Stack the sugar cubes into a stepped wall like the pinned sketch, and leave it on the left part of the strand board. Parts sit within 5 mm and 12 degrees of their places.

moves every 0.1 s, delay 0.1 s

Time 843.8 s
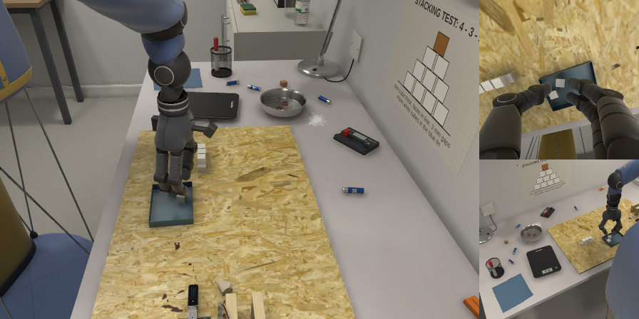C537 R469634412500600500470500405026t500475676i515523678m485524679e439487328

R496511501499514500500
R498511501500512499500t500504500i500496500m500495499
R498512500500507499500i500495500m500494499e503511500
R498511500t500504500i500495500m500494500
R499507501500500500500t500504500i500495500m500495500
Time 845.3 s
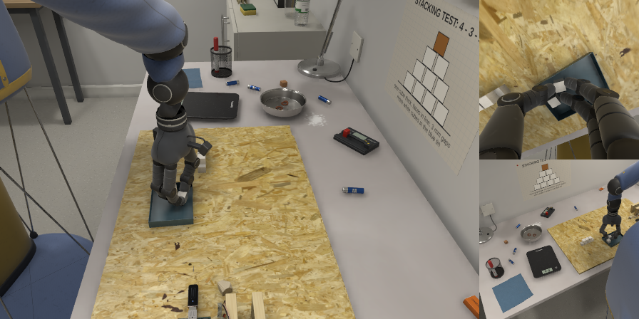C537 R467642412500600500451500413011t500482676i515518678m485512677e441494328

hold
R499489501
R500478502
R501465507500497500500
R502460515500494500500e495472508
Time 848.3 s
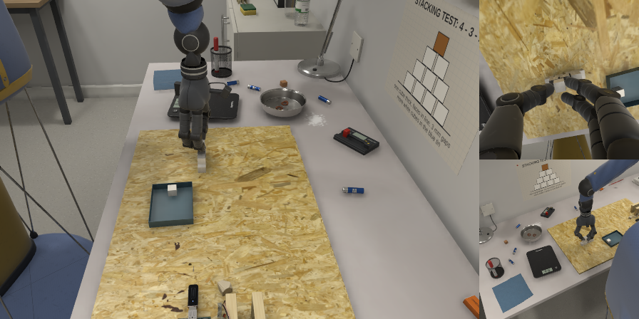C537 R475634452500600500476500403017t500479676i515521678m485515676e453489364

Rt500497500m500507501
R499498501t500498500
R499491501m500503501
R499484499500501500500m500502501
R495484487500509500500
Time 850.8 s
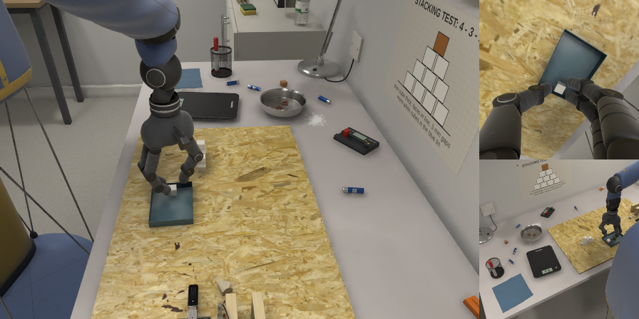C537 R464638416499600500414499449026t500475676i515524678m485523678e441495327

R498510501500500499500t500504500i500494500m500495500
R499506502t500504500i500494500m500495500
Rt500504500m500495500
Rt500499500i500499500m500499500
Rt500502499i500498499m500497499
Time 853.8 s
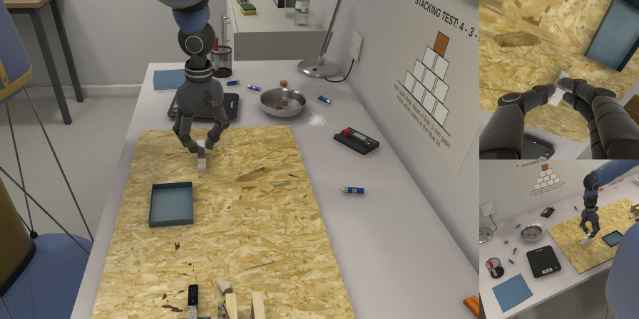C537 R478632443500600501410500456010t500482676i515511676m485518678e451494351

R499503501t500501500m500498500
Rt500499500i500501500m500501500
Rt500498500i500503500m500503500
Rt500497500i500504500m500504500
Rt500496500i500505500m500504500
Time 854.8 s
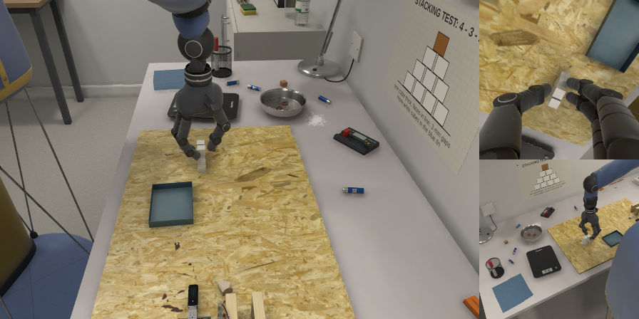C537 R478633444500600501410500456025t500475676i515522677m485524678e452496352

R500472501e495482500
R500464501e492474499
R500459501e491474497
R500457501
R500459501
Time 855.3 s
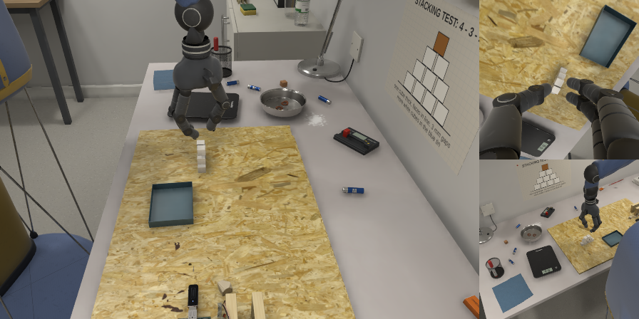C537 R478616444500600501410501456026t500475676i515523678m485524678e448485350

R499463501
R500471501
R500481501
R499490501
hold
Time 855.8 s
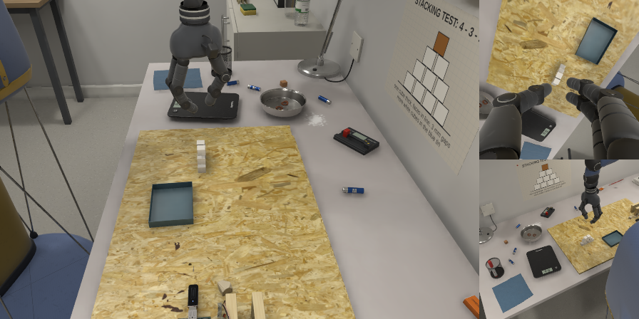C537 R478600444500600501410501456026t500475676i515523678m485524678e443474348

hold
hold
B500506505
B499517513
R500500505499500500500 B499529522
R500500506 B498539530
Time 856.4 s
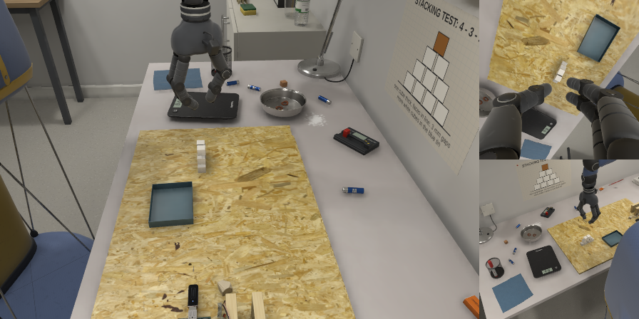C537 R479600449500600501411501454026t500475676i515523678m485524678e446474354

B497548538
B496555543
B496561547
B496563550
B495564551
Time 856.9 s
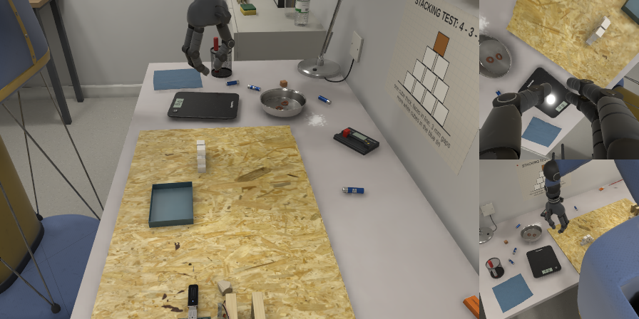C537 R481600501500600500419500442026t500475676i515523678m485524678e462474402

B495563549
B496558545
R499498499 B497551540
B498543533
B498533525
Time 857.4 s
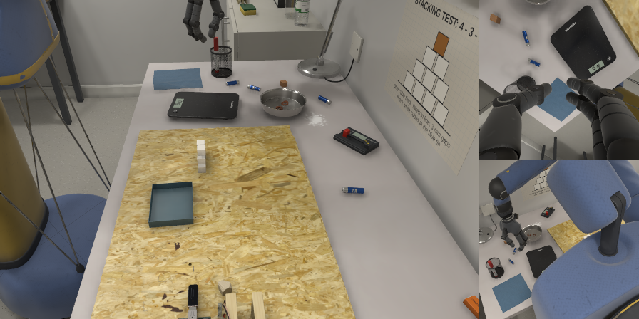C537 R474600562500600500430500428026t500475676i515523678m485524678e472474460

B499522517
B500509508
hold
hold
hold
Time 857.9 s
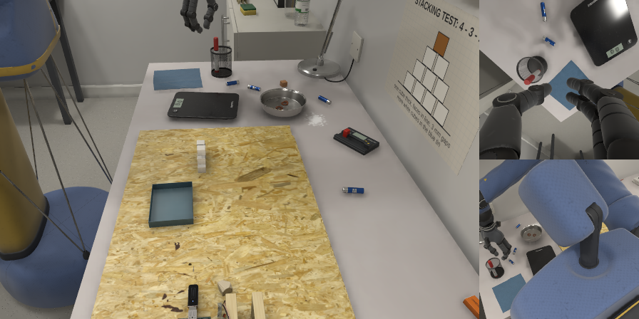C537 R469600580500600500434500424026t500475676i515523678m485524678e474474479

hold
hold
R505499493500505500500
R513499483500510500500
R521499473500515500500
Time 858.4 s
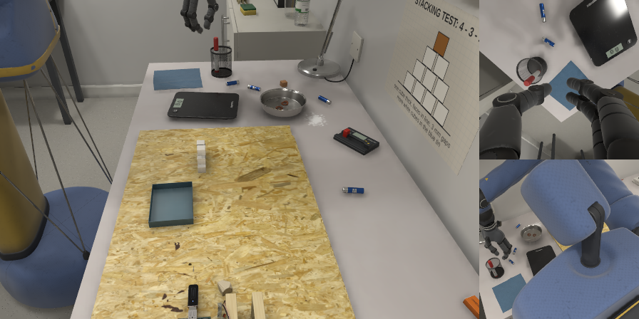C537 R470600579500600500432500427026t500475676i515523678m485524678e474474477

R528499466499521500500
R531499462499523500500e501506464
R532500462499524499500e500506462
R534502463500525499500e500510465
R537505467499525500500
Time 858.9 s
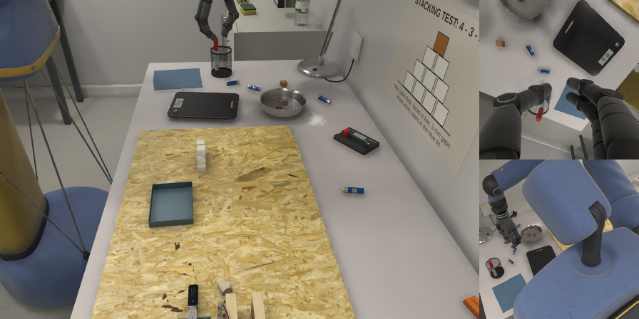C537 R486600559500600500410500457026t500475676i515523678m485524678e474477458

R541510476499524500500
R544516486499524499500
R543521499499524499500
R542525511499524499500e511526521
R538527519499524499500e511527530
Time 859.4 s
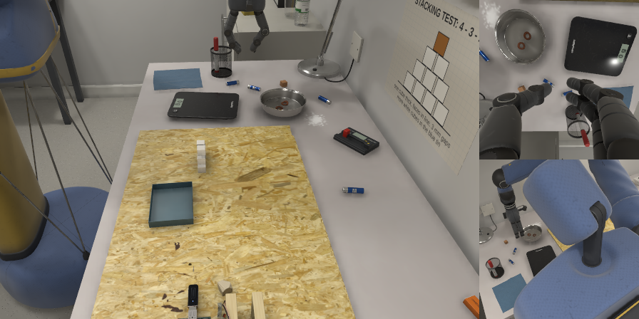C537 R509607548499600500400499503026t500475676i515523678m485524678e477487450

R536528524500524499500e510528532
R535528525500524498500e509530534
R535527525499524498500
R534528525499524498500
R531526523500522498500
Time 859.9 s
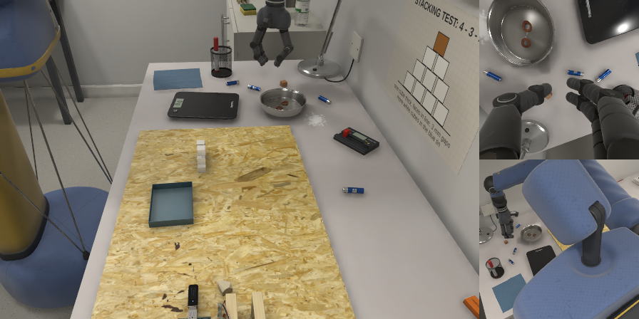C537 R531623559499600500412499548026t500475676i515523678m485524678e482502469

R524519518500517498500
R516512512500511498500
R507505508
R501500504501501499500
R498498502
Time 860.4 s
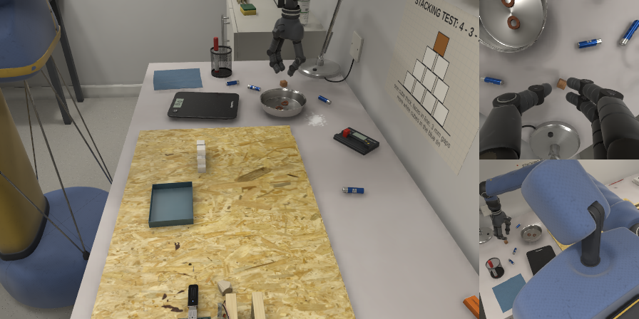C537 R543633566499600500429500570026t500475676i515523678m485524678e483513481

hold
hold
hold
R499499502
hold
hold
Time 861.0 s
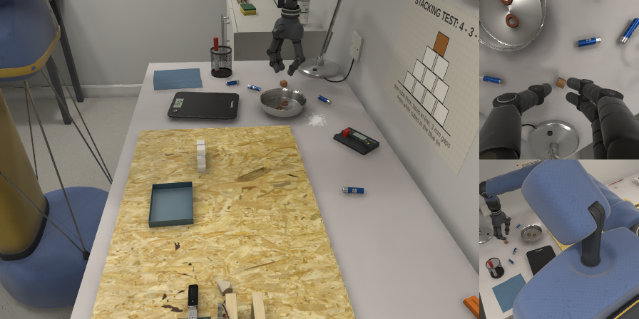C537 R543633567500600500429500570026t500475676i515523678m485524678e483513481

R498498501
hold
hold
R499507501499498500500
R498516501499495500500
R498522501500494500500
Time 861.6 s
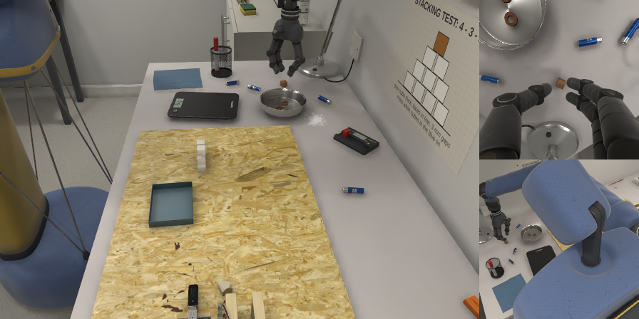C537 R543635567500600500427500568026t500475676i515523678m485524678e483514482

R498522500500494499500t500504500i500497500m500495499
R498519500500496499500t500505500i500496500m500494499
R498513500
R499506500t500505500i500496500m500495500
R499502501t500505500i500496500
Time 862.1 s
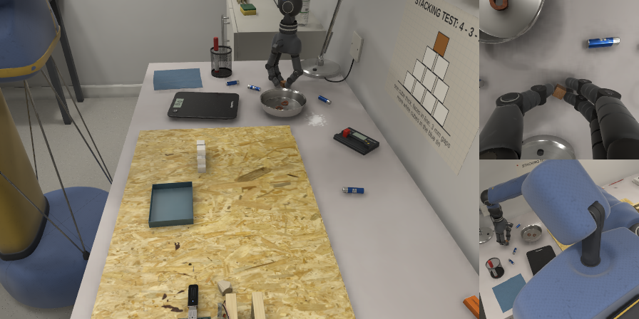C537 R543646567500600500422500563017t500480676i515519678m485519678e484520483

Rt500499500i500496500m500501500
Rt500501499i500501500m500499499
Rt500504498i500499499m500496498
Rt500506498m500495499
Ri500498499
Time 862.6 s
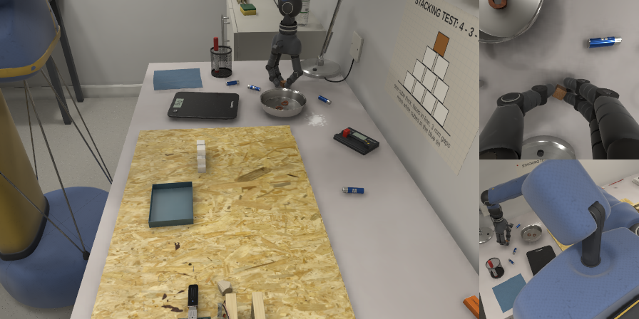C537 R543646567500600500423501563013t500482676i515516677m485519677e484521484

hold
Rt500504499
hold
hold
R499489501e499493505
